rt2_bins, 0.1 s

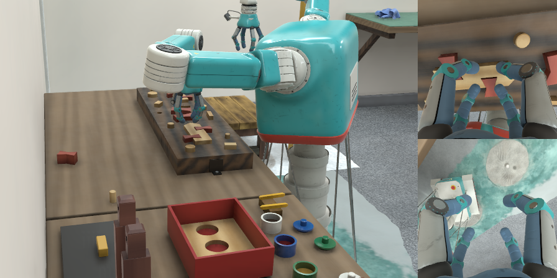R 342 -382 181, -1 -1 -100, -79 -61 2, 60, tips 0 -36 123, 36 0 123, 0 37 123, -37 0 124. L 333 242 95, -1 0 -100, 96 -27 -1, 36, tips 0 25 123, 24 0 123, 0 -24 123, -24 0 123. Base. Camera -213 1623 599, 31 -88 -36, -94 -34 3

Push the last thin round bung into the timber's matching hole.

0 128 128 128 128 128 128 134 128 128 128 128 128 128 128 128 128 128 128 128 129 147 128 128 128 128 180 128 128 128 128 128 128 128 128 128 128 128 128 128 128 128
